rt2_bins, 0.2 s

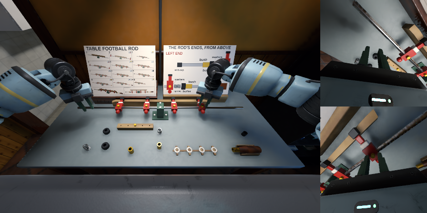R 535 -243 1008, 0 1 -100, -44 -90 -1, 24. L 486 368 1032, 1 0 -100, 47 -88 0, 24. Base. Head 0 46. Camera 112 0 1430, 69 0 -72, 0 -100 0

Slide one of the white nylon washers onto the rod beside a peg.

0 116 128 135 137 133 166 199 128 128 128 128 128 128 199 128 128 128 128 128
